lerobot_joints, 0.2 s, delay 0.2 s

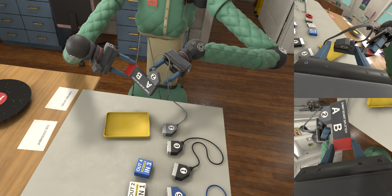R joints 59 17 -35 86 -75 94 28, 818 38 170, -34 80 -49, 35 -38 -86, 50. L joints 55 54 -53 121 -150 37 -122, 832 167 175, 83 -52 -18, -48 -85 23, 70. Torso joints 544. Camera 1565 313 715, -73 -19 -66, -28 96 3
{"right_j1.pos": 58.6, "right_j2.pos": 16.9, "right_j3.pos": -35.0, "right_j4.pos": 85.7, "right_j5.pos": -75.3, "right_j6.pos": 94.1, "right_j7.pos": 27.5, "right_grip.pos": 46, "left_j1.pos": 55.2, "left_j2.pos": 54.2, "left_j3.pos": -52.7, "left_j4.pos": 120.8, "left_j5.pos": -149.8, "left_j6.pos": 36.8, "left_j7.pos": -121.8, "left_grip.pos": 63, "t1.pos": 543.6}

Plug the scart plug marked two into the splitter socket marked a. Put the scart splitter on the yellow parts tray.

{"right_j1.pos": 59.8, "right_j2.pos": 16.3, "right_j3.pos": -35.3, "right_j4.pos": 82.9, "right_j5.pos": -75.4, "right_j6.pos": 95.2, "right_j7.pos": 23.0, "right_grip.pos": 36, "left_j1.pos": 52.6, "left_j2.pos": 63.6, "left_j3.pos": -49.9, "left_j4.pos": 127.6, "left_j5.pos": -147.1, "left_j6.pos": 34.5, "left_j7.pos": -119.9, "left_grip.pos": 63, "t1.pos": 543.7}
